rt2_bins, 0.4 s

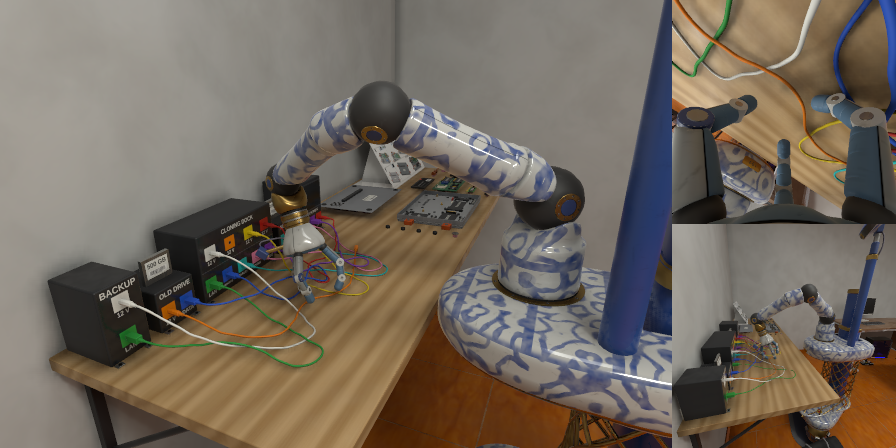R 476 103 32, -36 15 -92, 10 -98 -20, 69, tips 0 -42 145, 37 22 145, -37 21 145. Base. Camera 42 841 494, 43 -83 -34, -89 -45 -4

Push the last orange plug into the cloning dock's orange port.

0 128 128 126 128 128 128 130 128 128 128 128 128 128 128 128 128 128 128 128
